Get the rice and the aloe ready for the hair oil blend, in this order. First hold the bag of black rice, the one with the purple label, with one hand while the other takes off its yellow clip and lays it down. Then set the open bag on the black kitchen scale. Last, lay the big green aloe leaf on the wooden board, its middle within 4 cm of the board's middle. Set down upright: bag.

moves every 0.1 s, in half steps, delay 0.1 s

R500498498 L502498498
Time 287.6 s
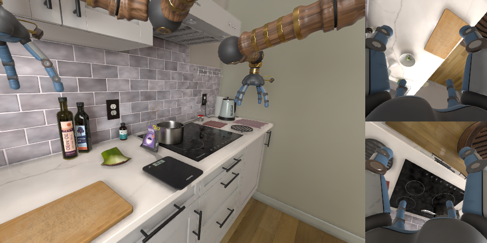C514 R613527511500600500417500444195t500390679i609500679m500609679r391500679e552464427 L393504349500600500583500556195t500610679i610500679m500390679r390500679e489447386

Le498492500
L500498496e500468502
Le500456502
Le500452502
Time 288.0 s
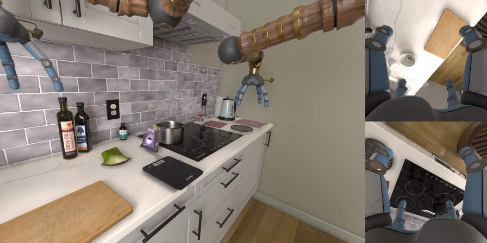C514 R613527512500600500417500444195t500390679i609500679m500609679r391500679e552464427 L392504348500600500583500556195t500610679i610500679m500390679r390500679e489444386

Le500452500
L502500498e498452498
Le502454498
Re504510502 Le498466500
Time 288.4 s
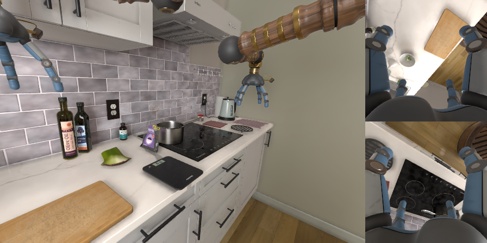C514 R613527512500600500417500444195t500390679i609500679m500609679r391500679e552464427 L393504348500600500583500556195t500610679i610500679m500390679r390500679e489432386

Re508524499
Re512534499
Re514536500
R496500496t500504500i496500500m500496500r504500500 L504504498502500500500t500496500i496500500m500504500r504500500
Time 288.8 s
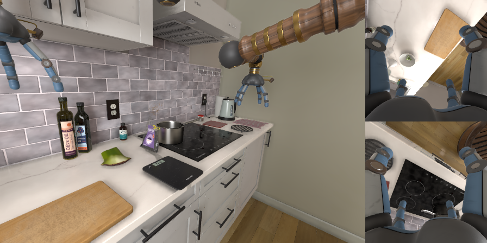C514 R613527512500600500417500444195t500390679i609500679m500609679r391500679e553468427 L393504348500600500583500556195t500610679i610500679m500390679r390500679e490427386

R485502488502502502500t500509500i491500500m500491500r509500500 L514522500506504497500t500491500i490500500m500510500r510500500
R468504480505506507500t500512500i489500500m500489500r511500500 L526544499511508491500t500488500i488500500m500512500r512500500
R449508470507508509500t500510500i489500500m500489500r511500500 L538566502518512486500t500490500i490500500m500510500r510500500e481512494
R434510462507510509500t500507500i489500500m500489500r511500500 L545580511522516482500t500494500i496500500m500504500r504500500e475510491
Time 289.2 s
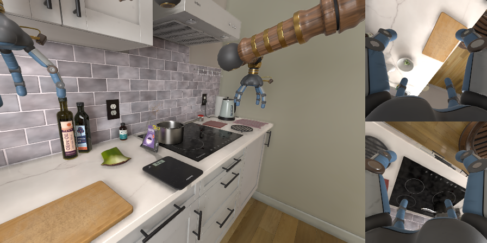C514 R608528509497600502416499446178t500401679i599500679m500599679r401500679e551471424 L397511349504600506585493552178t500599679i599500679m500401679r401500679e489429386

R426512457507510509500t500505500i490500500m500490500r510500500 L548584522524518483500t500504500i498500500m500502500r502500500e475514491
R424514457509512511500t500505500i496500500m500496500r504500500 L547580532524518481500t500497502i486500502m500514502r514500502e475518491
R424516459509512511500t500506500i496500500m500496500r504500500 L545572543526518481500t500501500i499500500m500501500r501500500e465510486
R424516459507512511500t500499500i494500500m500494500r506500500 L544564555526518481500t500497500i497500500m500504500r504500500e464504484
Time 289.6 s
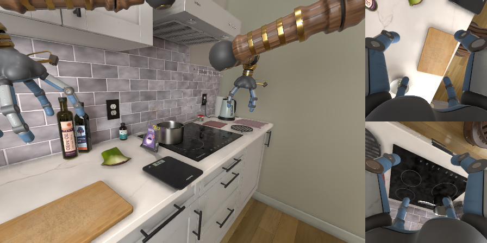C514 R591531501490599510411496454161t500409679i589500679m500589679r411500679e541472411 L407529356520596522589473537167t500596680i590500680m500410680r410500680e484431384

R424514459507512511500t500496500i501500500m500501500r499500500 L541554567526518481500t500499499i506500499m500494499r494500499
R424514457509510511500t500502500i500500499m500500499r500500499 L538548575526520481500t500499499
R424514457509510511500t500509500i490500500m500490500r510500500 L533540584526518481500i503500499
R424514459509512511500t500502500i501500500m500501500r499500500 L530532592524518481500
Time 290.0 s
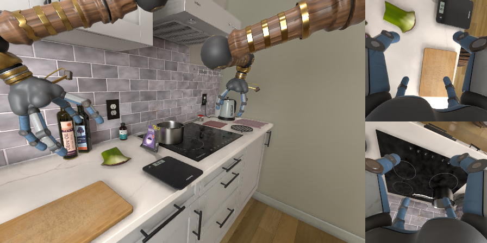C514 R574535492484597517408491461158t500410679i587500679m500587679r413500679e531472394 L416541372538586535587455517169t500595679i594500679m500406679r406500679e478434381

R424514459507512513500t500501499i502500500m500502500r498500500 L527524600524518483500e469524486
R424516459507510513500 L524520603524516483500
R426516459509512511500t500501500e479502419 L522516605524514485500
R426514459509512511500e483506418 L522516603524516485500
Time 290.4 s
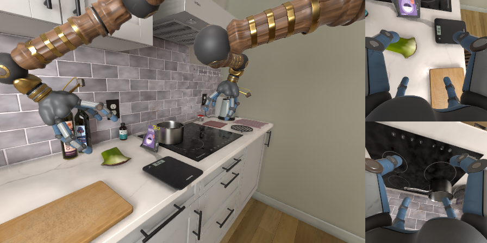C514 R557538484477594525406485469154t500413679i587500679m500587679r413500679e524471377 L422546394554572543581441497170t500595679i594500679m500406679r406500679e472439378

R426514457509512511500 L522516603524516483500e470562477
R426516459509510511500 L523514601524514483500e465564470
R428514462509510511500 L523516595522512484500
R430514462507510511500 L518512587519512488500
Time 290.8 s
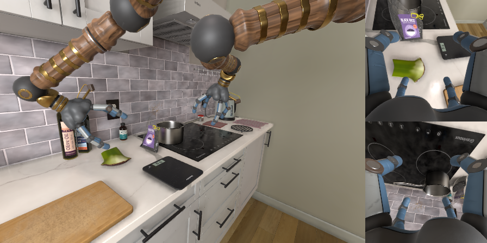C514 R539541475472590533405479476155t500413679i587500679m500587679r413500679e521471357 L426550417568557546571434476170t500595679i594500679m500406679r405500679e466450374

R430516460507512511500 L517512566517508492500
R428514460509512511500 L513506546513504493500e466544464
R426514457511512511500 L510502521e473524475
R426514457509512511500 L504496504
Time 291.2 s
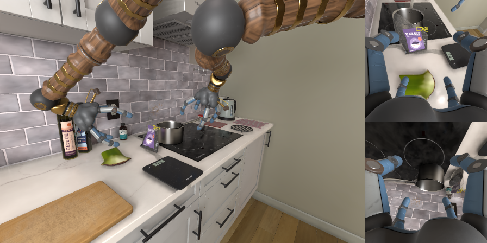C514 R523545467468585541405473483155t500413679i587500679m500587679r413500679e520469340 L429552430575547547564432465170t500595679i594500679m500405679r405500679e459461367

R424514459509510511500e516516429
R426516459509510511500e522526432
R426516459509512511500
R422514459509512511500
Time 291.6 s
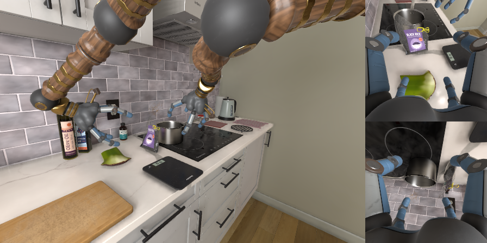C514 R506548458466580550406466490155t500413679i587500679m500587679r413500679e524472322 L429552431575547547565432465170t500595679i594500679m500405679r405500679e459460366

R424514459511512511500
R426514459511512511500e526524451
R432514462509510511500e525528461
R442512465507508509500e513508473
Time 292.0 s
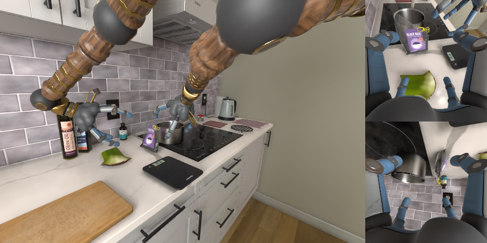C514 R489552450465573558409459496155t500413679i587500679m500587679r413500679e528472310 L429552430575547547565432465170t500595679i594500679m500405679r405500679e459460366

R459508475505506507500
R474504485504504504500
R489500493
hold
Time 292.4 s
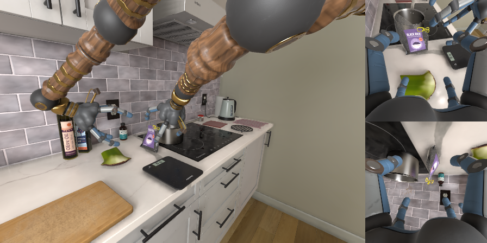C514 R480553445464569562411455498155t500413679i587500679m500587679r413500679e530473305 L429552431574547547565432465170t500595679i594500679m500405679r405500679e459460366

hold
R504498500
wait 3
R506498499 L506496497
L508494497
